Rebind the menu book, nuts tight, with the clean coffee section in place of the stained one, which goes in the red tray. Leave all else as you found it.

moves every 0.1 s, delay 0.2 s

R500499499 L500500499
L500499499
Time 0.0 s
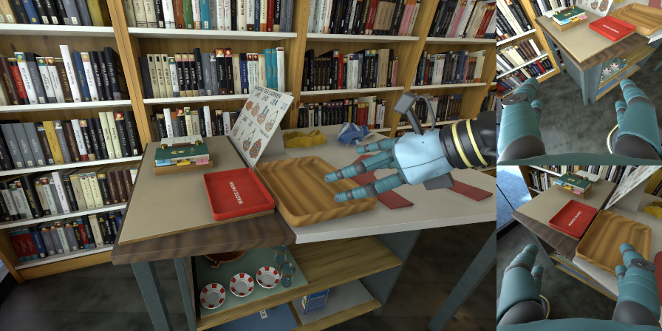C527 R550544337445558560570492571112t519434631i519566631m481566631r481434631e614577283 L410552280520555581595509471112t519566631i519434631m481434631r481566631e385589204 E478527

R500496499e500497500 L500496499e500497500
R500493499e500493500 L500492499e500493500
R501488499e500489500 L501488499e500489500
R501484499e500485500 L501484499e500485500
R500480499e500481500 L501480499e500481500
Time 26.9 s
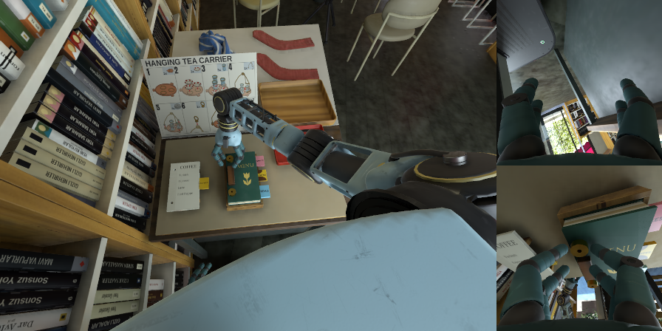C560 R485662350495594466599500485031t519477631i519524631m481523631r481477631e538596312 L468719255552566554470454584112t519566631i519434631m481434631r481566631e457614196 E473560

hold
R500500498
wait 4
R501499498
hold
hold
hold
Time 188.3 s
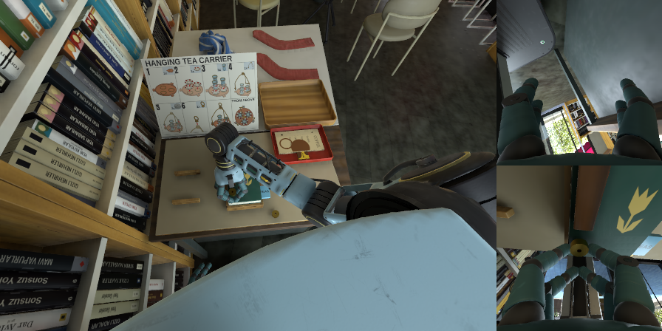C560 R490661317509594467597499523022t519482631i519519632m481505628r481492628e547612289 L468719254552566554470454584112t519566631i519434631m481434631r481566631e457614196 E473560

R505491503500446501500t500495500m500513503r500490503
R506494505500434500500t500499500i500501500m500512503r500490503e502486530
R506497506500427500500m500508502r500493502e504485531
R505499507500425499500m500505501r500495501e507484529
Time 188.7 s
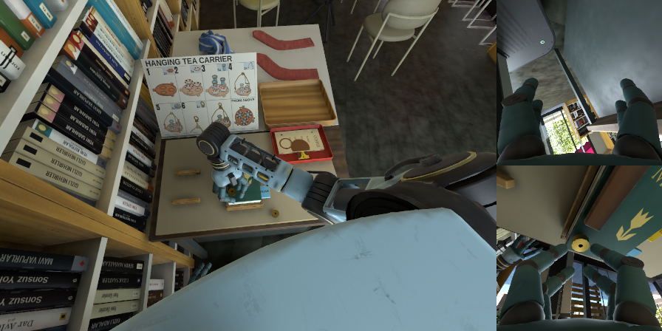C560 R491659317521594474578500562032t519476631i519524631m481516629r481484629e546610294 L468719255552566554470454584112t519566631i519434631m481434631r481566631e456614197 E473560

R504499507500425500500i500499500
R502499507500425500500
R500500507499425500500
R498500507499425499500
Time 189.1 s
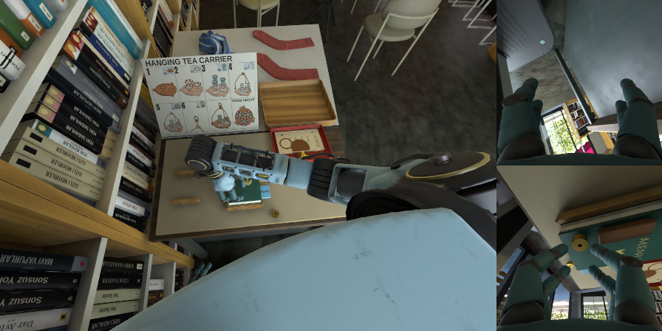C560 R493658320534594500504499600030t519477631i519523631m481521631r481478631e548605303 L468719255552566554470454584112t519566631i519434631m481434631r481566631e457614196 E473560

R497500506500425499500m500501500
R495499505500425499500e525479523
R494499503500424499500e528476523
R494499502499424499500e530473522
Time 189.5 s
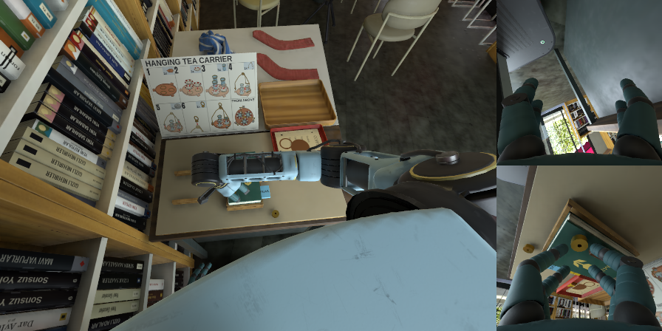C560 R492658324523594526426499568030t519477631i519523631m481522631r481478631e554601310 L468719255552566554470454584112t519566631i519434631m481434631r481566631e456614197 E473560

R493500500499425499500e531472519
R493500498499425500500e531471517
R493500497499425500500
R494499495499424500500
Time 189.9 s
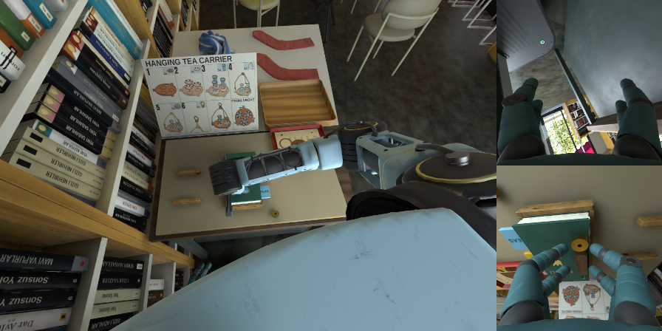C560 R488659325496594535401501488029t519477631i519523631m481523631r481478631e563592317 L468719255552566554470454584112t519566631i519434631m481434631r481566631e456614197 E473560

R495499494500424500500
R495499493500424500500
R497499493500425501500
R498498493499425500500
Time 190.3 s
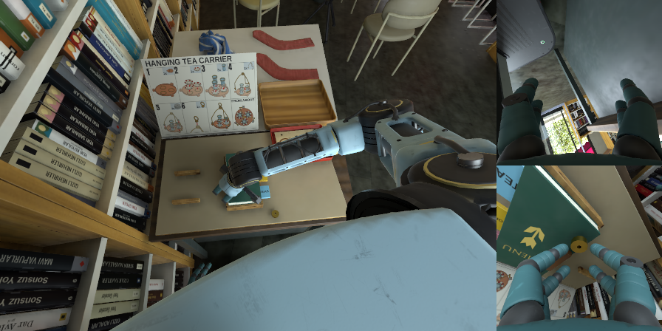C560 R486659323472594519446501416029t519477631i519523631m481523631r481478631e572583322 L468719255552566554470454584112t519566631i519434631m481434631r481566631e456614197 E473560

R499498493499425500500
R501499493499424500500
R502501493499424500500
R503504493499431501500
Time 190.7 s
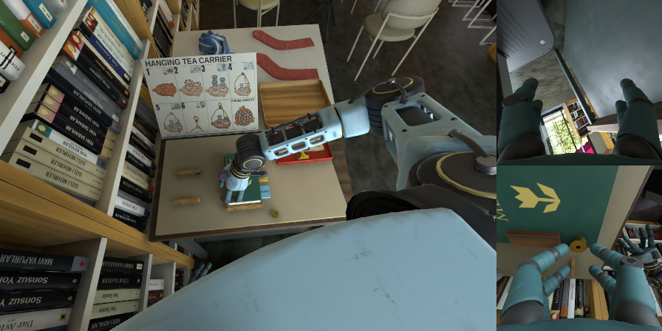C560 R485659320468594491528501404029t519477631i519523631m481523631r481478631e572574326 L468719255552566554470454584112t519566631i519434631m481434631r481566631e456614197 E473560

R503506494499442501500e472500506
R502506496500459501500
R501504498500477500500
hold
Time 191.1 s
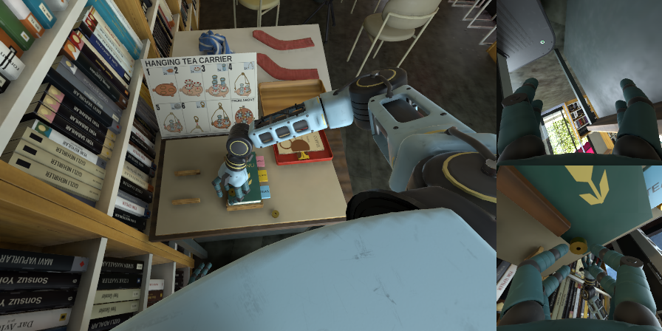C560 R487660317483594471586500450029t519477631i519523631m481523631r481478631e564572329 L468719255552566554470454584112t519566631i519434631m481434631r481566631e456614196 E473560

R501500499
hold
hold
Rt500505500i500495500m500496500r500504500
R500500500500501500500
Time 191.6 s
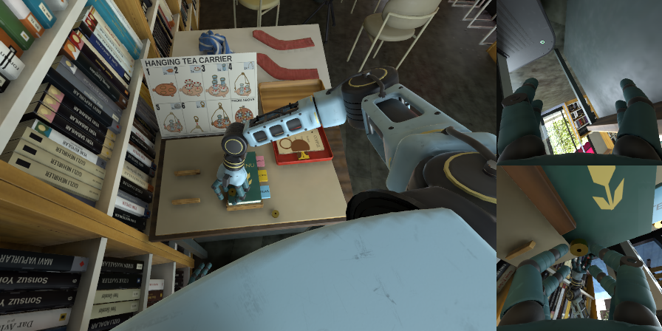C560 R487661317487594469592500462029t519477631i519523631m481523631r481478631e561572330 L468719255552566554470454584112t519566631i519434631m481434631r481566631e456614196 E473560

Rt500505500i500495500
R500500499500503500500t499500500m500496500r500504500
R500500499500509500500t500499500i500499500m500496501r500504501
R499500500500519500500
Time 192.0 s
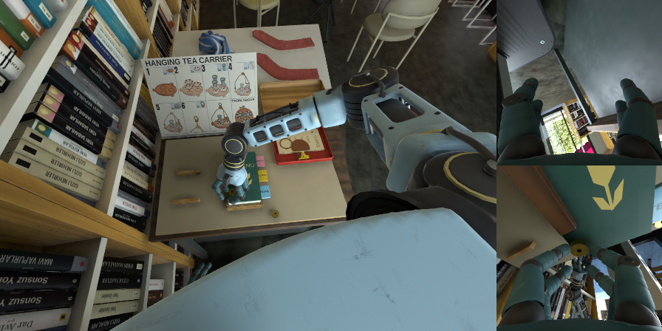C560 R487661317487594469592500461023t519481631i519520632m481519631r481481631e561572330 L468719255552566554470454584112t519566631i519434631m481434631r481566631e456614196 E473560

R498500502501536500500t500506498i500491497m500495498r500505498
R496500503501553500500t500512496i500484494m500489495r500511495
R496499504500565501500t500515495i500479492m500484492r500516492
R497499505500569501500i500480492
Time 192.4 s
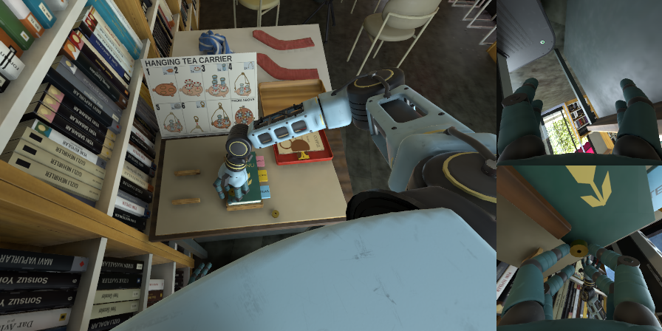C560 R487661318480594474579500439022t518481631i519519631m481515630r481486631e563572329 L468719255552566554470454584112t519566631i519434631m481434631r481566631e456614196 E473560

R498499506500571501500t500514495i500479492
R499499506500571501500m500494497
R501499506500572501500
R502499506500572501500
